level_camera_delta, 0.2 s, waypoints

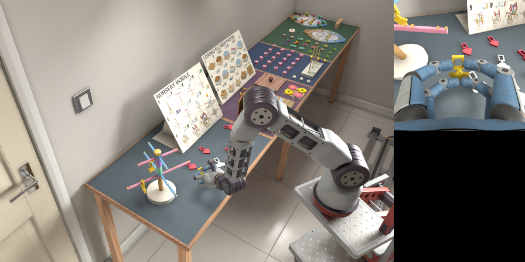R 28 1185 1101, -48 54 70, 81 -6 59, 15, tips 18 -17 131, 18 14 130, -18 8 128, -18 -8 128. Base. Camera 2047, 0 64 76, 100 0 0

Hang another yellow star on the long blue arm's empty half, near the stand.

R486474435525498513485t500504498i500495498m500500500r500500500 B500500500
